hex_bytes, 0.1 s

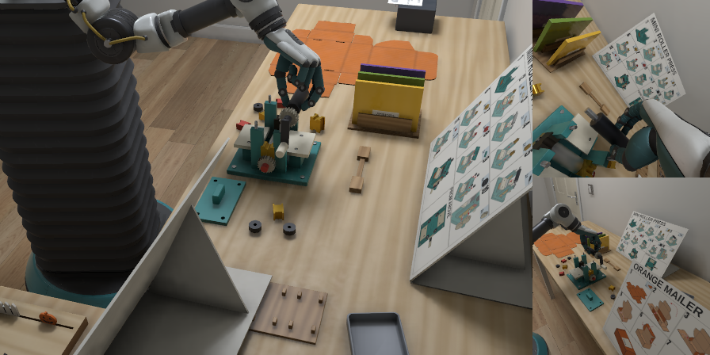R 51 562 968, -10 94 -33, 96 1 -26, 22, tips 16 28 124, 24 65 125, 6 65 125, -10 42 56, -22 42 51. Base. Camera 720, -1 61 79, 100 1 0

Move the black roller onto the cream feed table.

8387FF897800800800EBF800800800800800800800800800800800800800800800800800800
